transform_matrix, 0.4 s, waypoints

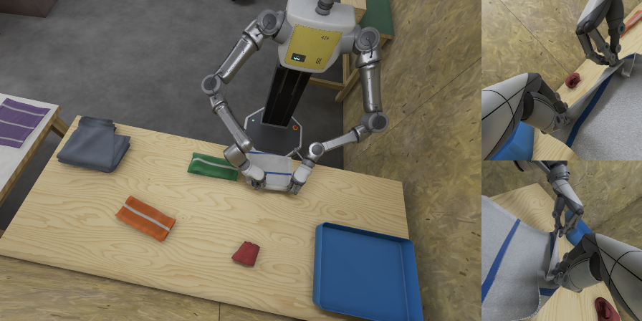R 746 -143 82, 24 16 -96, 21 95 22, 0, tips 18 45 134, 27 56 136, 6 57 135, -11 51 131. L 748 24 81, 47 -9 -88, -80 39 -46, 0, tips 17 -44 134, 26 -55 136, 5 -52 135, -11 -51 132. Base. Camera 1136 -251 1150, -43 0 -90, -15 99 8
right matrix: -0.947 0.211 0.243 0.746 0.254 0.953 0.163 -0.143 -0.198 0.216 -0.956 0.082; gripper: 0.000; thumb: 0.018 0.045 0.134; index: 0.027 0.056 0.136; middle: 0.006 0.057 0.135; ring: -0.011 0.051 0.131
left matrix: -0.384 -0.795 0.469 0.748 -0.917 0.389 -0.091 0.024 -0.110 -0.465 -0.879 0.081; gripper: 0.000; thumb: 0.017 -0.044 0.134; index: 0.026 -0.055 0.136; middle: 0.005 -0.052 0.135; ring: -0.011 -0.051 0.132
base: 0.000 0.000 0.000

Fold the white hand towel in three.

right matrix: -0.909 0.311 0.277 0.759 0.357 0.925 0.134 -0.137 -0.215 0.221 -0.951 0.082; thumb: 0.024 0.089 0.107; index: 0.017 0.027 0.121; middle: 0.005 0.043 0.128; ring: -0.011 0.052 0.132
left matrix: -0.471 -0.743 0.475 0.777 -0.875 0.462 -0.145 0.026 -0.112 -0.484 -0.868 0.081; thumb: 0.023 -0.087 0.108; index: 0.017 -0.027 0.121; middle: 0.005 -0.037 0.127; ring: -0.011 -0.052 0.132
